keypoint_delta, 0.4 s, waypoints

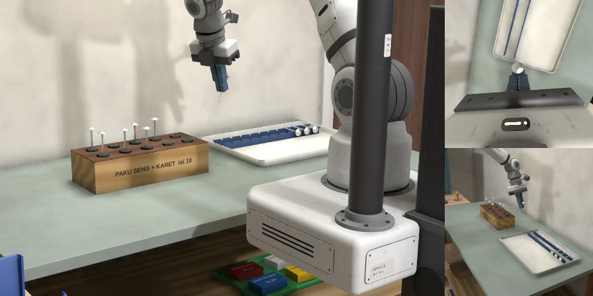R -1 325 1799, 19 94 28, 83 0 -56, 2. Base. Camera 506, 0 26 97, 100 0 0

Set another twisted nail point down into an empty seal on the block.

R456509425481478549479478566 B500500500
